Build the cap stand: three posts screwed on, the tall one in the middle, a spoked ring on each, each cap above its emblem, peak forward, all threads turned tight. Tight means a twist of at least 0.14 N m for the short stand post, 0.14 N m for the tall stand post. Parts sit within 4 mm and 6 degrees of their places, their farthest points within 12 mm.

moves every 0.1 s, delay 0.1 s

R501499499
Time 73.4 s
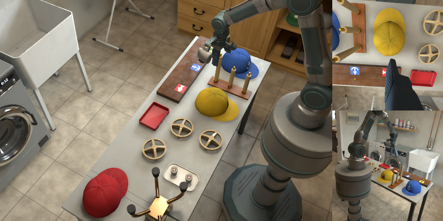C553 R562780532499600501432500427090e621657486

R504500500500499500500
R510502502500498500500
R520506505500497500500
R530510508500495500500
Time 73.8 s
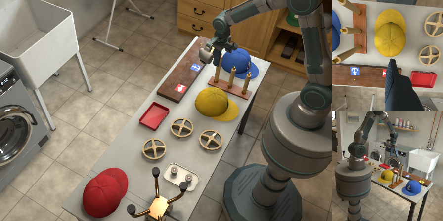C553 R566782533500600501434500425090e623656487

R539513511500493500500
R545515512500492500500
R547516512500491500500
R547516513500491500460
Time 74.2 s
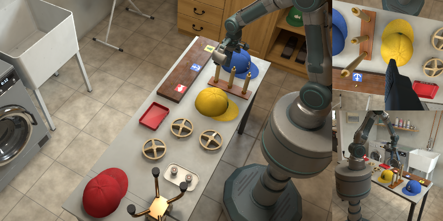C553 R583788538499600500443500418090e628655490

R547516513500491499460
R547517513500492499460
R545516511500492499460
R541514510500492499480
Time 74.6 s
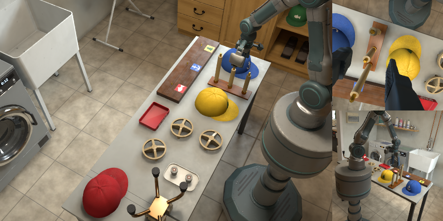C553 R602796544499600499453499412046e634656496

R532511508501494499500
R522507506501496499500
R512503503
hold
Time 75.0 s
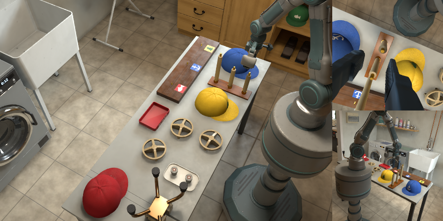C553 R612799547500600500459500409044e637656499

R501499499500500500500
hold
R501499499
hold
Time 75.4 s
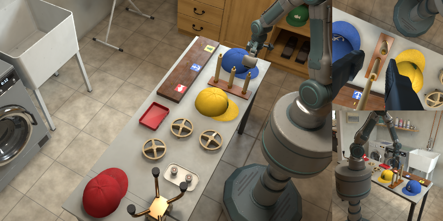C553 R613800547500600500459500409044e637656500

R501502498
R500507497
R501513497
R501518497
R501518498
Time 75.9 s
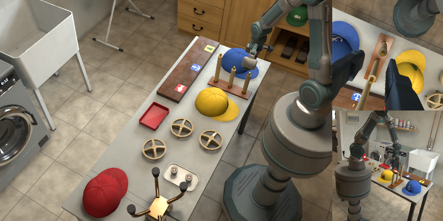C553 R613804546500600500459500409044e635659503

R501514498
R501508499501500499500
hold
hold
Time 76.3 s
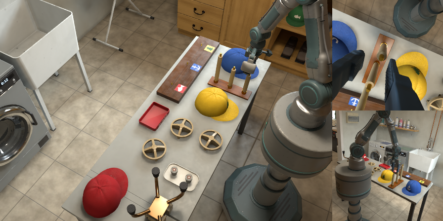C553 R613809546501600500459500409044e633661506

hold
hold
R500498498
hold
R500498498
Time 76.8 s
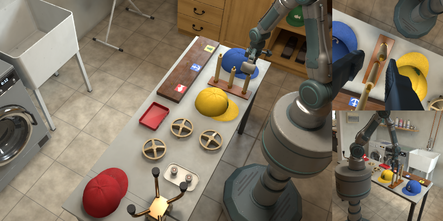C553 R613809546501600500459501409044e633661506

hold
hold
R500502499500500501500
R500506499
R501514499
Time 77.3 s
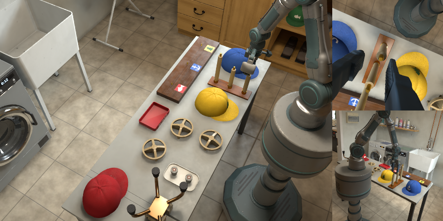C553 R613810546500600500459500409044e633661507

R500521499
R500527500
R500529499
R501526499
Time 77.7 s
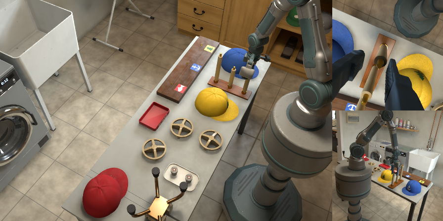C553 R613821546500600500459500409044e629668515

R501521500
R501512500500500501500
R501506500
R501501500500500500500
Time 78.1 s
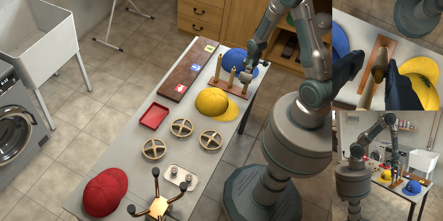C553 R613827547499600500459500409044e627673520

hold
hold
R500498498500500500460
R500498498500500500460
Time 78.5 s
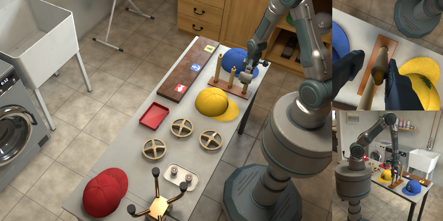C553 R613828547500600500459500409042e627673520

R501499499500500500460
R501499499500500500476
hold
hold
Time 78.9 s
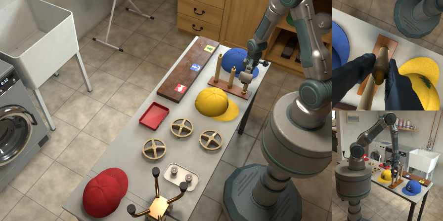C553 R613828547500600500459499409023e627673520

R500495499
R500490499
R500479499
R500468498
R500456498
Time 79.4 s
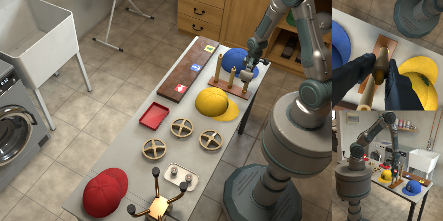C553 R613822547500600500459499409023e630668515

R500448499
R500443500
R500441500
R500441499
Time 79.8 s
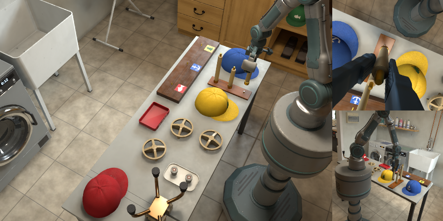C553 R613801547499600500459500409023e638656498

R499441499
R498443500500498500500
R496445503500496500500
R490455509500488500500
